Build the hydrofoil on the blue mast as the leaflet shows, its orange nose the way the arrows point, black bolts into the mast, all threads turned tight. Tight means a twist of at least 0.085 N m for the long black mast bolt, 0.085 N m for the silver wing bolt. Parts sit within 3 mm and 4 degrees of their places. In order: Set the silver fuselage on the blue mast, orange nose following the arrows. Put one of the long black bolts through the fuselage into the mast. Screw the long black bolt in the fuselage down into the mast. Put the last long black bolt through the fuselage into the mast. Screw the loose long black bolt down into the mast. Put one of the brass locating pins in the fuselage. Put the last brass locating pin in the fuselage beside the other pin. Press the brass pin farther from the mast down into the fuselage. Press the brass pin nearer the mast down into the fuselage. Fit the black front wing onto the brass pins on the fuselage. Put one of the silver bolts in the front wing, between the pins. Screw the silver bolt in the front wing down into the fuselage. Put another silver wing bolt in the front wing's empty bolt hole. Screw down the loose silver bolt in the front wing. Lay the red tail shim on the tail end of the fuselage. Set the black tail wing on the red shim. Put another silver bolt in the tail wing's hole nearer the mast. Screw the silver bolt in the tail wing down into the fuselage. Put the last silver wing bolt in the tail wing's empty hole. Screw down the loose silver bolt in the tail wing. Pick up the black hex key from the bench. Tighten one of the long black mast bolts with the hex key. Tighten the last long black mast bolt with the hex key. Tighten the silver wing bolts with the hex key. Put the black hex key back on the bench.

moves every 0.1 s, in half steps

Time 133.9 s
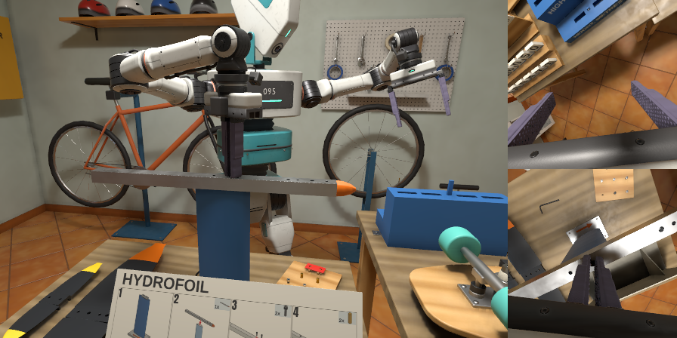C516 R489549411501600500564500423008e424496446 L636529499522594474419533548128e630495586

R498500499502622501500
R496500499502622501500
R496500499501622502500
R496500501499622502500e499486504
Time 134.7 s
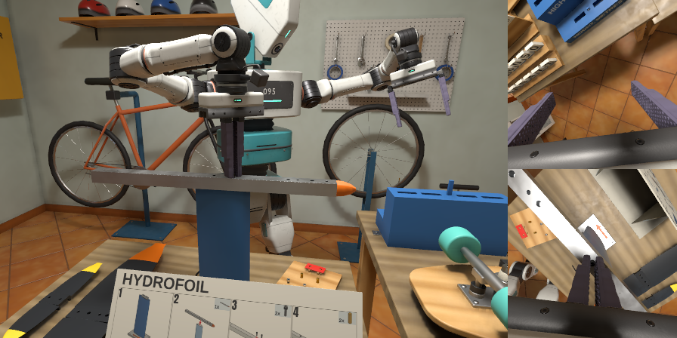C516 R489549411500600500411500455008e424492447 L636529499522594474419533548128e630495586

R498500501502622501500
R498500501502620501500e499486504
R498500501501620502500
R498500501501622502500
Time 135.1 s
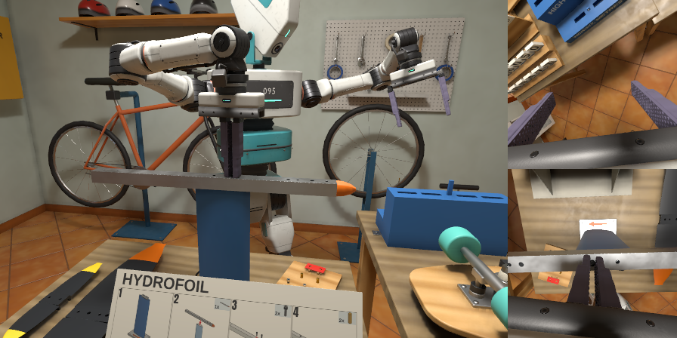C516 R489549411500600500409500542008e424490447 L636529499522594474419533548128e630495586

R498500501499622502500
R499500502499620502500
R499500502502620501500e501486504
R498500501502620501500
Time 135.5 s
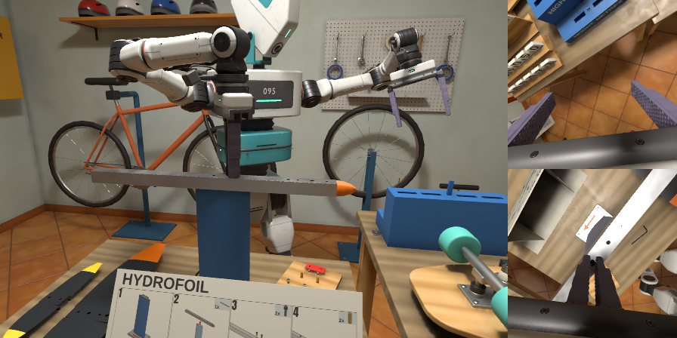C516 R489549411501600500477500597009e424488448 L636529499522594474419533548128e630495586

R498500501500612500500
R499500502500572500500
hold
R502500501502504501500
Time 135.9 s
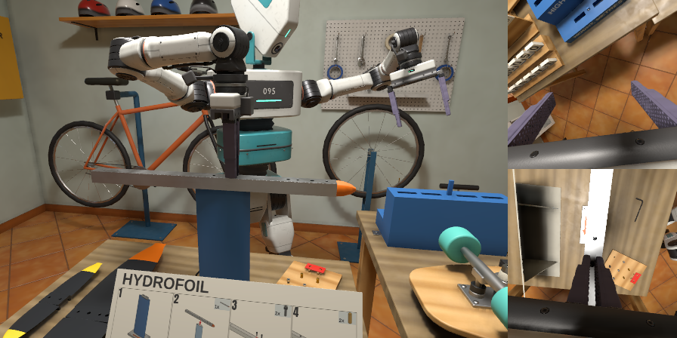C516 R489549411500600500519500598009e424487448 L636529499522594474419533548128e630495586

hold
R502500501500500500500
hold
R502500501500500500510
R502500501500500500509
hold
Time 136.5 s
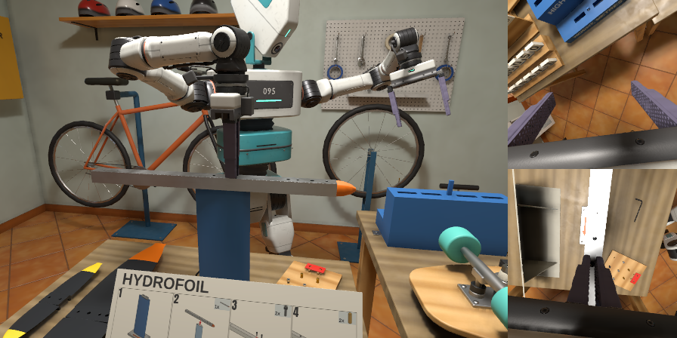C516 R489549411500600500520500598012e424487448 L636529499522594474419533548128e630495586

hold
R500498500
R498486499
R500472500500498500508
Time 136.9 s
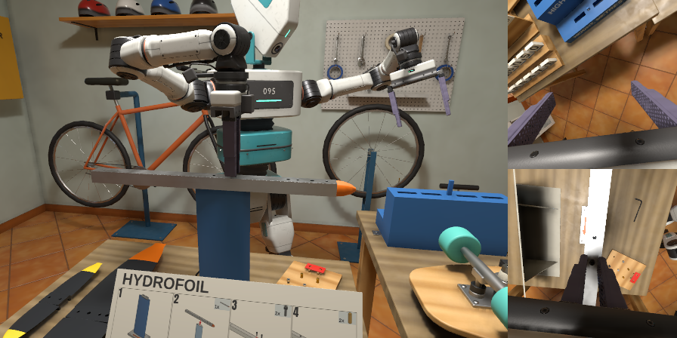C516 R489547411500600500520500598018e424487448 L636529499522594474419533548128e630495586

R503456503500494500500
R510448509500482500500
R522470527498454499500
R536506543498428499500
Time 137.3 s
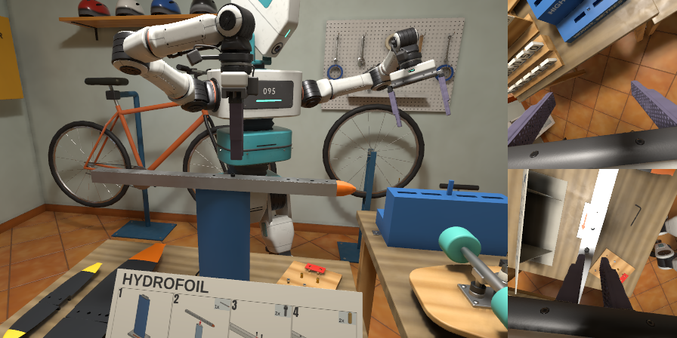C516 R492540415500600500495500600026e426484449 L636529500522594474419533548128e630495586

R543538547498416499500
R543556545496412499500e508516492
R543564541496412499500
R542568537496412501500
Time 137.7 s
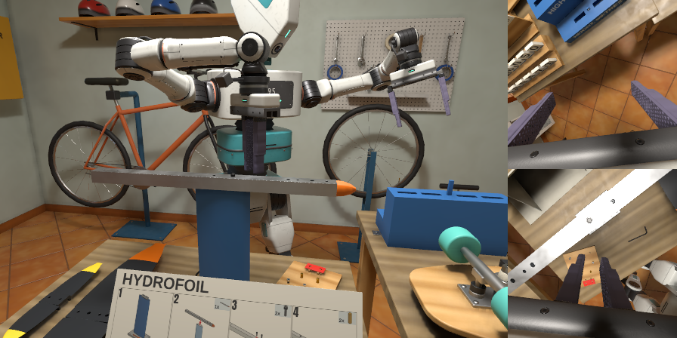C516 R502552424501600497435503576026e428487447 L636529500522594474419533548128e630495586

R541572532495414503500
R540574528495414503500
R540578521495412503500
R539580517495412503500e535530487
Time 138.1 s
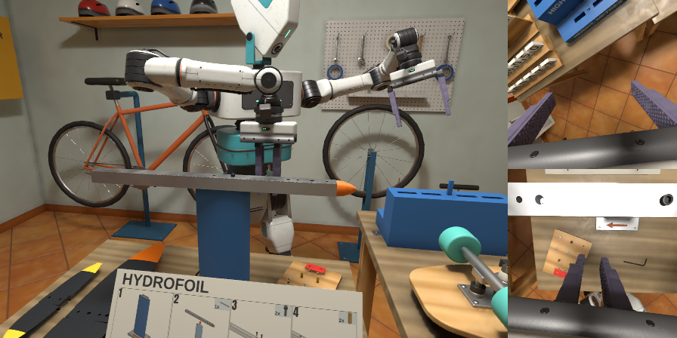C516 R511569430501600494402502520026e435494444 L636529500522594474419533548128e630495586

R539584511497414503500e539530488
R538590506496414505500
R538596504496412505500
R539602503499412504500
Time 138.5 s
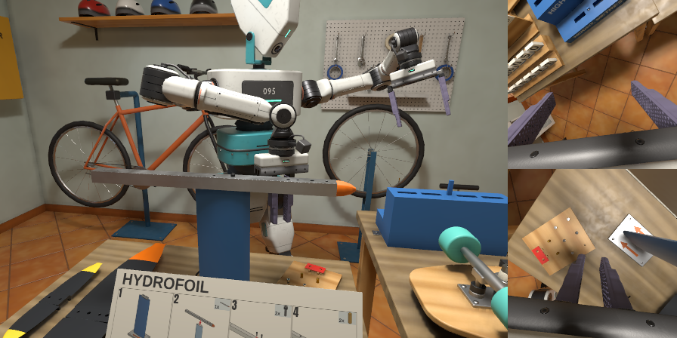C516 R519589432501600493410498456026e444502441 L636529499522594474419533548128e630495586

R541608501503414505500
R542614499503414505500
R538612496503418503500
R535606495506426502500
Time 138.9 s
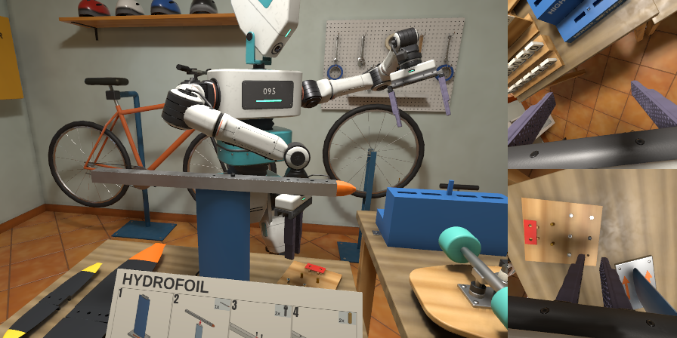C516 R528613431500600497453498412026e457516441 L636529499522594474419533548128e630495586

R527588491504440501500
R521570491502456501500
R512544493502472499500
R507524496502484499500
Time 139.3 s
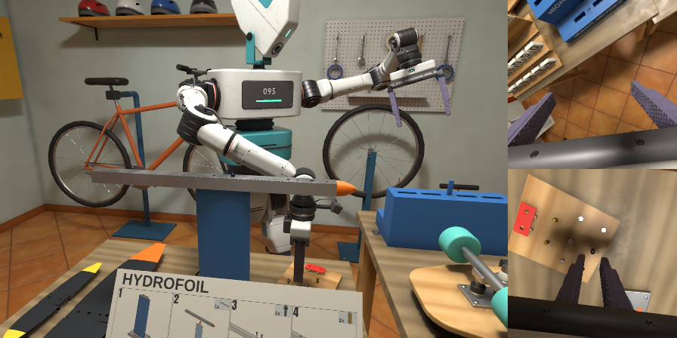C516 R531627430500600500481500402026e465526444 L636529499522594474419533548128e630495586

hold
R502502501
hold
hold
R498514499
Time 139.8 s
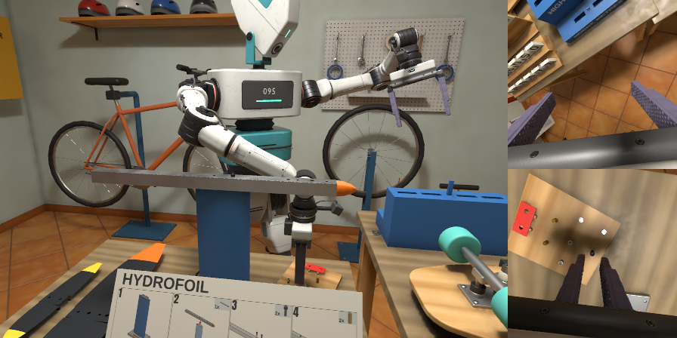C516 R532627430500600500483500401026e465527444 L636529499522594474419533548128e630495586

R498530499
R499542502498498499500
R500544500
R500538500
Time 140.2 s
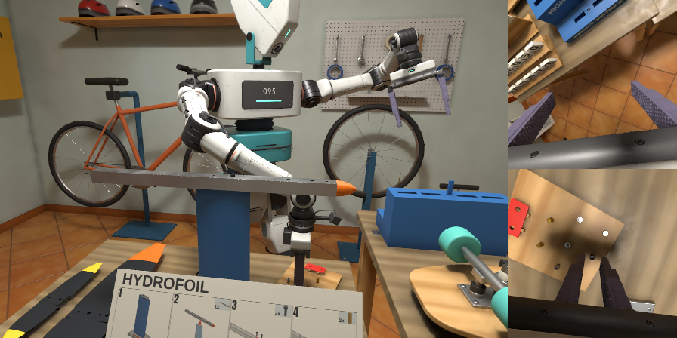C516 R532635430500600500484500401026e467532446 L636529499522594474419533548128e630495586

R502530501500500500500
R500520500
R500512500
R500506500
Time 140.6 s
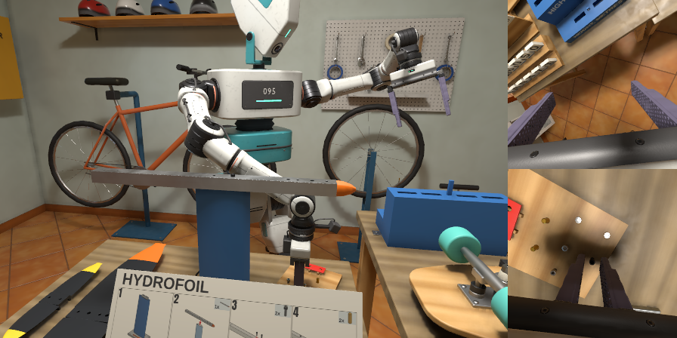C516 R532640430500600500484500401026e469535447 L636529499522594474419533548128e630495586

hold
hold
R501498498500500500474
hold
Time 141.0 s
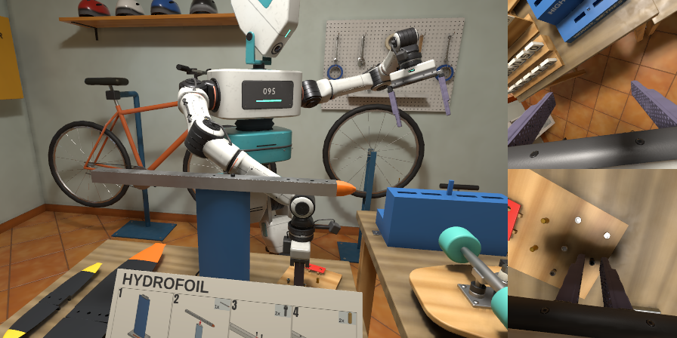C516 R532640430500600500484500401026e469535447 L636529499522594474419533548128e630495586

R502500501
hold
hold
hold
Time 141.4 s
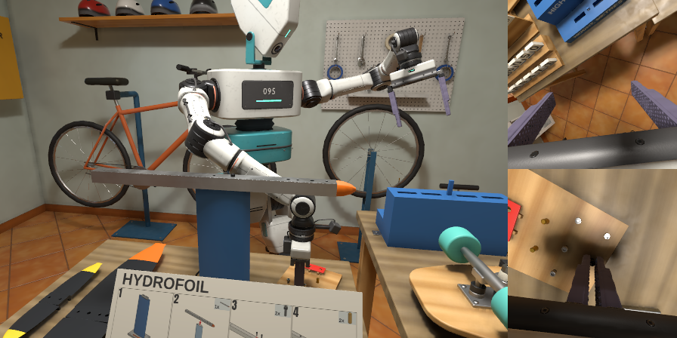C516 R532640430500600500484500401009e469535447 L636529499522594474419533548128e630495586

hold
hold
R500486500
R500472500
R498456499e496466486
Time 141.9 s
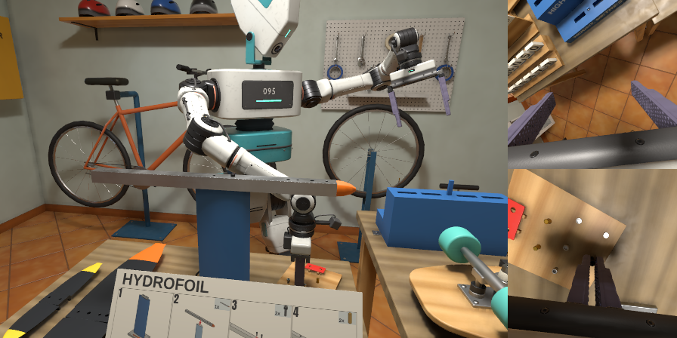C516 R532636430500600500484500401009e468533446 L636529499522594474419533548128e630495586

R496446501499498502500e487458486
R489422503499484502500
R480402511498466501500
R465390513495446503500
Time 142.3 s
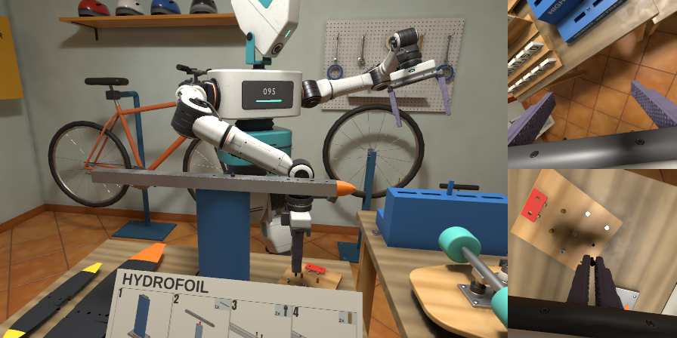C516 R529618432500600497501497400009e462522442 L636529499522594474419533548128e630495586

R454390516495430505500
R446390514496418505500
R442392509496414507500
R442390500498414508500
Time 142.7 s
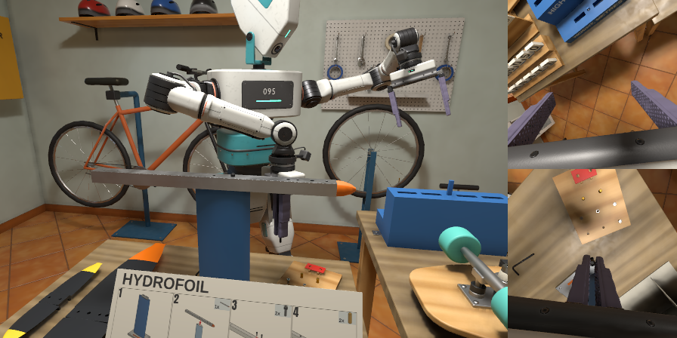C516 R517594434500600492558493419009e447507441 L636529499522594474419533548128e630495586

R441390494502416507500e435444511
R442390486504422507500e436448515
R443390480505424505500e439456518
R444390476505426505500
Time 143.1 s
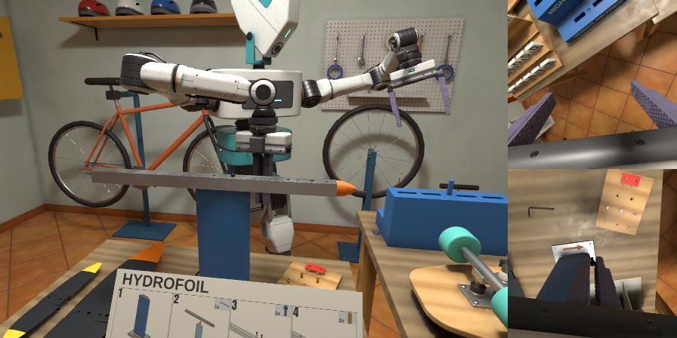C516 R505570430501600494594497465009e432496444 L636529499522594474419533548128e630495586

R445390472505428505500
R444392470505426504500
R443394467505424504500
R439406458505422504500
